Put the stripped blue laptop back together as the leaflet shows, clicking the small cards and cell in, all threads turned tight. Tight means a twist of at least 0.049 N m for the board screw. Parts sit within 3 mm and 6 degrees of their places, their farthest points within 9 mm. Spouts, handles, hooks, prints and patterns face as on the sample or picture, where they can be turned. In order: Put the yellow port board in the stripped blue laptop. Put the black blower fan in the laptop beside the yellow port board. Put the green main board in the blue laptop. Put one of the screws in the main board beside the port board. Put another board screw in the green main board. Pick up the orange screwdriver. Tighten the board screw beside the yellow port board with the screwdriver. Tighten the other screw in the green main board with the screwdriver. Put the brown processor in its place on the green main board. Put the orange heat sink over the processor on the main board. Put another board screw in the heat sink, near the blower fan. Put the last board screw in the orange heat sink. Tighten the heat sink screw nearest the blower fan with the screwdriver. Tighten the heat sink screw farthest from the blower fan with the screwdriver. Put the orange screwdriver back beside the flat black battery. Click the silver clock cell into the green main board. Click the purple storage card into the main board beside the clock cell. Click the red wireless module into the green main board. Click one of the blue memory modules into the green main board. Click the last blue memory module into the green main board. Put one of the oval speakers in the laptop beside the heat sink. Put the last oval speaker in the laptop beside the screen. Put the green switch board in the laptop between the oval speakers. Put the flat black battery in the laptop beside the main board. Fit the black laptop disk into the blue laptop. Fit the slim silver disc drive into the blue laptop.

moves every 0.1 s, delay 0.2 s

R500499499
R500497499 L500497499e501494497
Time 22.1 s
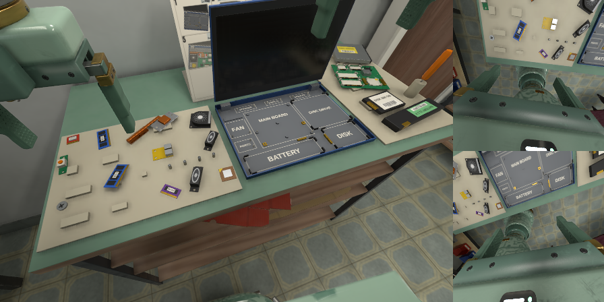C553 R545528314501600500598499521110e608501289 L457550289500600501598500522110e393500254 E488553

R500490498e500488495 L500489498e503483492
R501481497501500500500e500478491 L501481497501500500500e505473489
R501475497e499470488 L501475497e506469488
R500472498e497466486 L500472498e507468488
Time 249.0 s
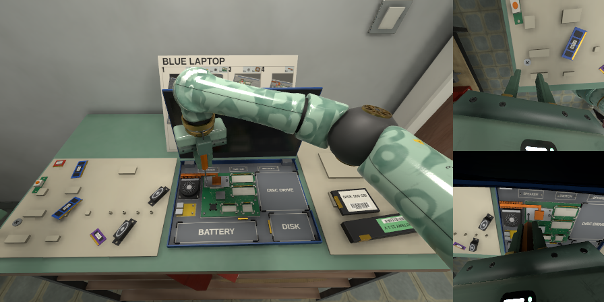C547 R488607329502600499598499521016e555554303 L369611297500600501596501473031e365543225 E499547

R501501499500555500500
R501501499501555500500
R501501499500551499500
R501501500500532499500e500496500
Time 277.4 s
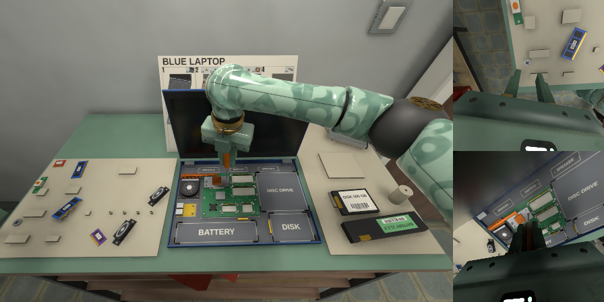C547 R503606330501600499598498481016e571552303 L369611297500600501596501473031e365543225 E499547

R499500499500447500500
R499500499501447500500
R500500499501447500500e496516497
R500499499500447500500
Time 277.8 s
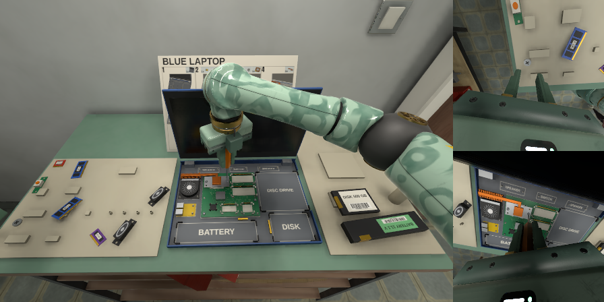C547 R502606330502600499582499558016e569558303 L369611297500600501596501473031e365543225 E499547

R500499499500446500500
R500499499500446500500e494515495
R500500499500447500500
R500501499500447500500
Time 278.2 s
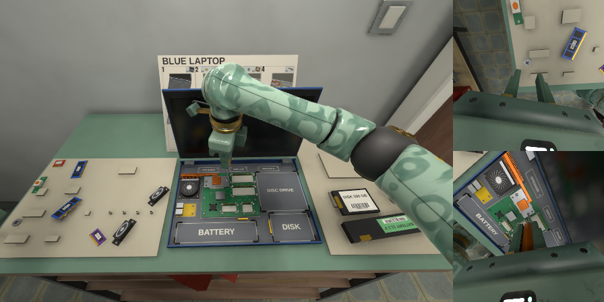C547 R502605329502600500515500599016e568564301 L369611297500600501596501473031e365543225 E499547

R500502499501450500500e498508497
R500504499501469500500
R501506499500493500500
R500504499500521500500
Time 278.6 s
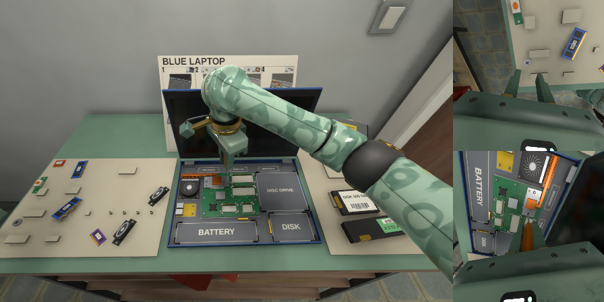C547 R502606329502600501444500583016e566570299 L369611297500600501596501473031e365543225 E499547

R500503501500544500500
R500502501500553500500
R501502501500555500500e504488504
R501502501500556500500
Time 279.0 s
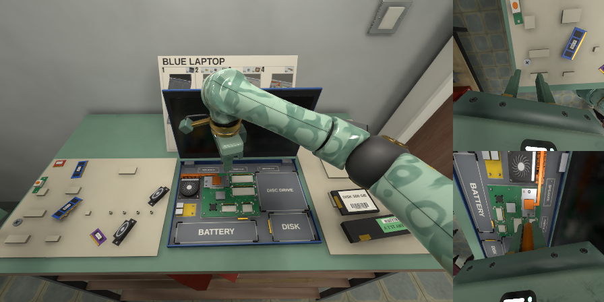C547 R502607329502600500480500598016e567568300 L369611297500600501596501473031e365543226 E499547

R501502501500556500500
R501502500500556500500e503488504
R501502500500557500500
R501502500500556500500
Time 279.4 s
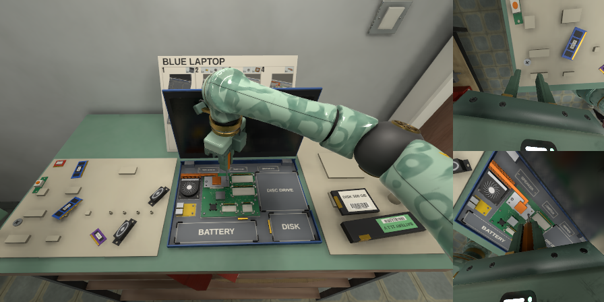C547 R502607330502600500558499581016e569561302 L369611297500600501596501473031e365543226 E499547

R501502500500555500500e503489502
R501502500500556500500
R501502500500556500500
R501502500500556500500
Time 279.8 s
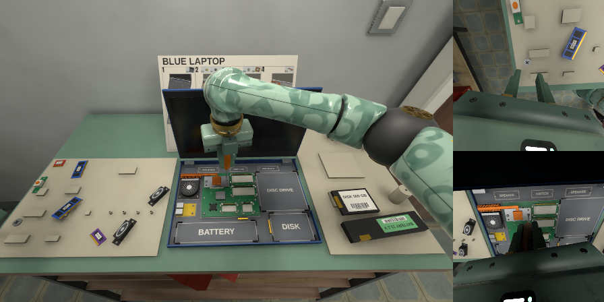C547 R503607330502600500599498512016e570556303 L369611297500600501596501473031e365543225 E499547

R501502499500555500500e503489501
R501502499500556500500
R501502499500552500500
R501502499500533500500
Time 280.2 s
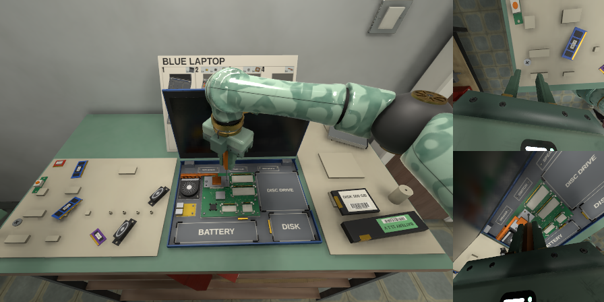C547 R503607330501600500576499435016e571550304 L369611297500600501596501473031e365543225 E499547

hold
hold
hold
R501498500500496500500
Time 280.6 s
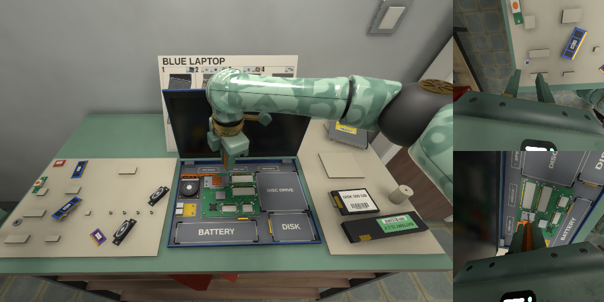C547 R503607330501600501546500411016e572546304 L369611297500600501596501473031e365543225 E499547

R501494500500488500500
R500494501500472500500
R500497501500456500500e499513499
R500500500499448500500
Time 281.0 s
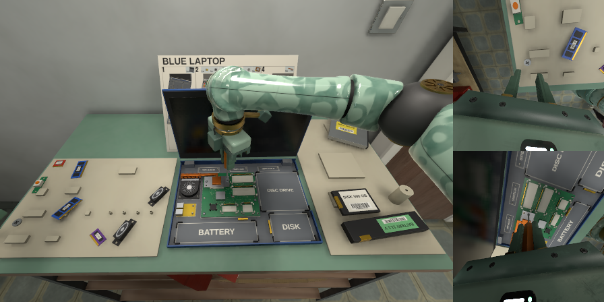C547 R504606330501600500553500415016e572546304 L369611297500600501596501473031e365543225 E499547

R500500500500447500500
R499499500500447500500
R499499499500446500500e496515498
R499500499500446500500
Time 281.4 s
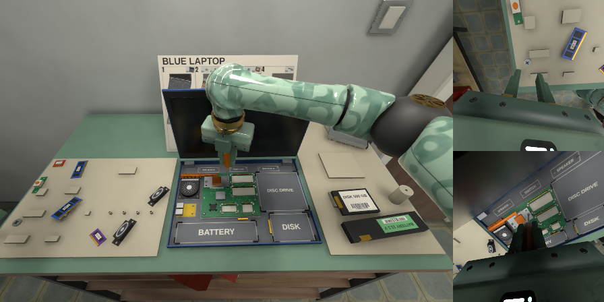C547 R503606330501600500598499481016e571551304 L369611297500600501596501473031e365543225 E499547

R499501499500446500500
R500500499500447500500
R500499499501447500500e496515497
R500499499501447500500
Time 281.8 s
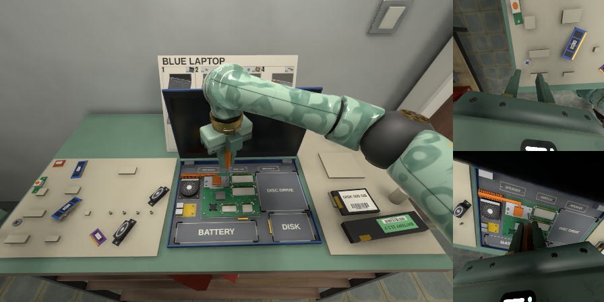C547 R503606330502600499581499558016e570557303 L369611297500600501596501473031e365543225 E499547

R500500499500447499500
R500500499500447499500e494514496
R500500499500447500500
R500501499500447500500
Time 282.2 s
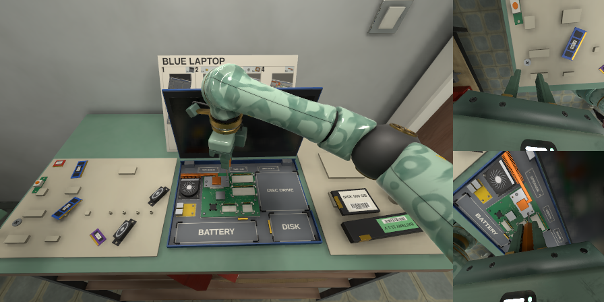C547 R502605329503600500515499599016e568563301 L369611297500600501596501473031e365543225 E499547

R500501499500450500500e495515495
R500504499500469500500
R500506499500493500500
R501504500501521500500
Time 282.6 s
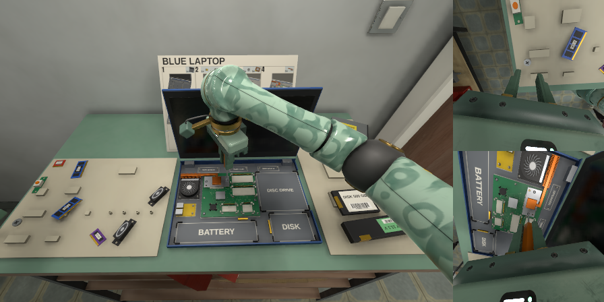C547 R502606329502600500444501583016e566569299 L369611297500600501596501473031e365543225 E499547

R501502501501544500500e504491503
R501502501500554500500
R501502501500555499500
R501502501500556499500e504488504
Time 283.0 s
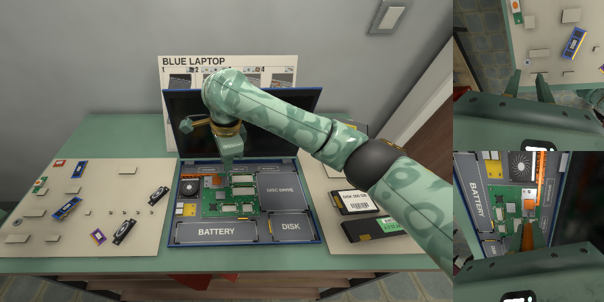C547 R502607329502600501480500598016e566569300 L369611297500600501596501473031e365543226 E499547

R501502501500557500500
R501502501500556500500
R501502501500556500500
R501502501500556500500e504489502
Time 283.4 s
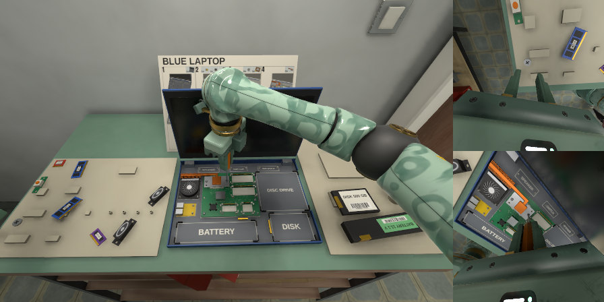C547 R502607330502600500558499581016e568563302 L369611297500600501596501473031e365543225 E499547

R502502500500556500500
R502502500500556500500
R502502500500556500500
R501502500500556499500e503489502
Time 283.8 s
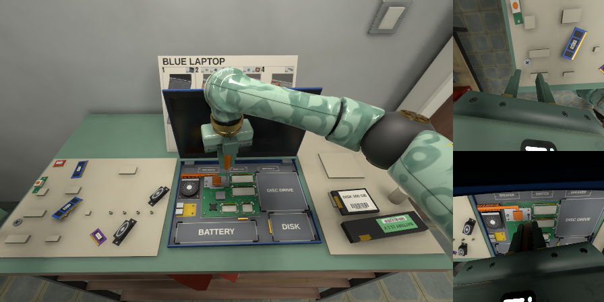C547 R503607330501600499599499512016e570557303 L369611297500600501596501473031e365543226 E499547

R501502500500556499500
R501502499500557500500
R502502499501553500500
R501502500500534500500
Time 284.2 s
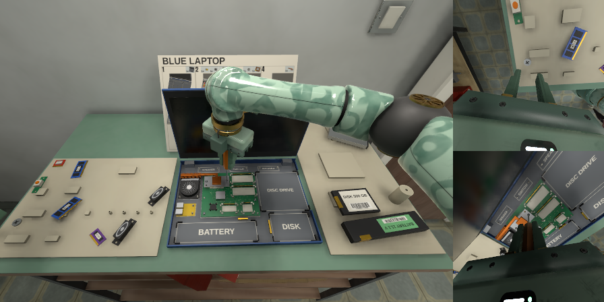C547 R503607330501600499577499436016e571551304 L369611297500600501596501473031e365543225 E499547

hold
hold
R501502500501501500500
hold
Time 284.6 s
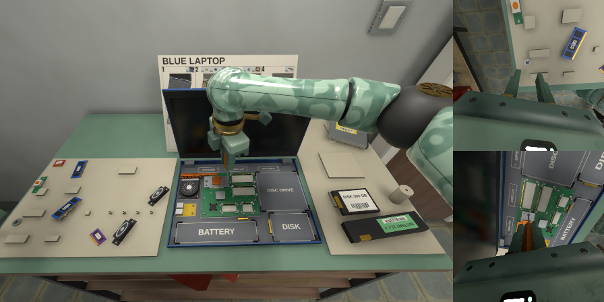C547 R503607330501600500546499411016e572547304 L369611297500600501596501473031e365543225 E499547

hold
R501498500500496500500
R500494500500488500500
R500494501500472500500e499507499
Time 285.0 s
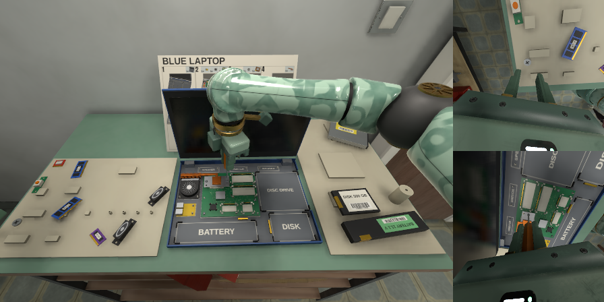C547 R503607330501600500546500411016e572547304 L369611297500600501596501473031e365543225 E499547

R500497500500456500500e498514498
R500500500500448500500
R499500500500447500500
R499500500500447500500
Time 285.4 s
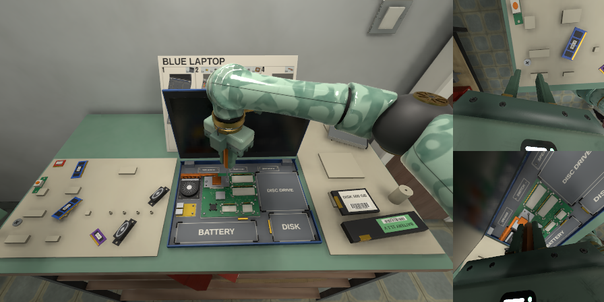C547 R503606330501600499583499444016e572550304 L369611297500600501596501473031e365543225 E499547

R500500500501447500500
R500500499501447500500e496516498
R499500499500447500500
R499500499500447499500
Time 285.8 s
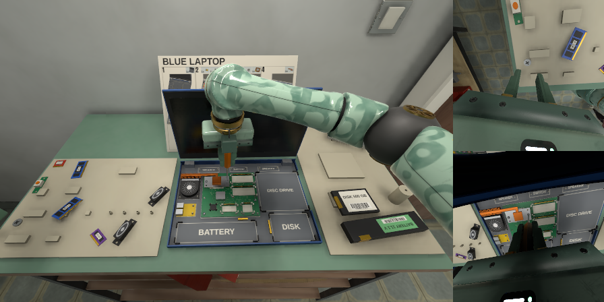C547 R503606330502600500598499521016e570555303 L369611297500600501596501473031e365543225 E499547

R500499499500446499500
R500499499500446500500e495516496
R500500499500447500500
R500500499500447500500
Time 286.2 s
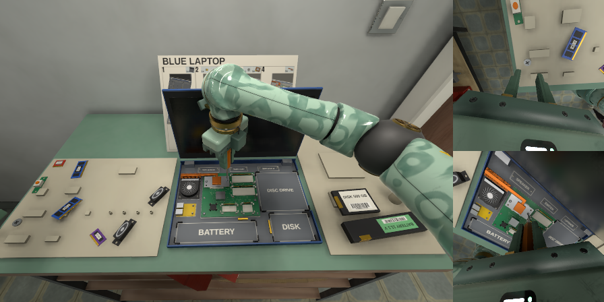C547 R503606330503600500552499585016e569561302 L369611297500600501596501473031e365543225 E499547

R500499499500446500500
R500500498500447500500e495516494
R500501498500450500500e497511496
R500504499500469500500
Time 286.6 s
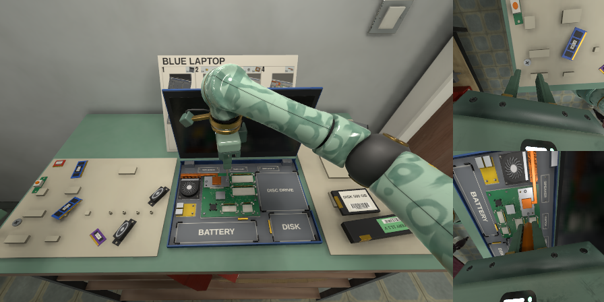C547 R502606329503600500475500597016e567567300 L369611297500600501596501473031e365543225 E499547

R500506500501493500500
R500505500501522500500
R501503501500544500500
R501502501500554500500
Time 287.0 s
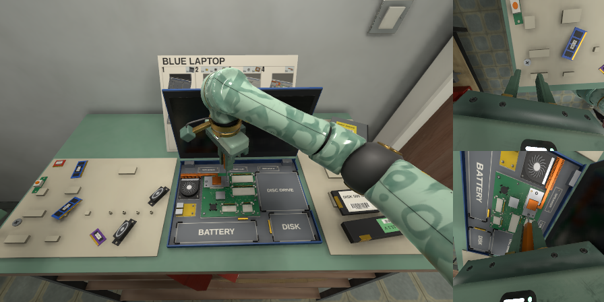C547 R502607329502600501447501585016e566571299 L369611297500600501596501473031e365543225 E499547

R501502501500556500500
R501502501500556500500e502488504
R501502501500556500500
R501502501500557499500
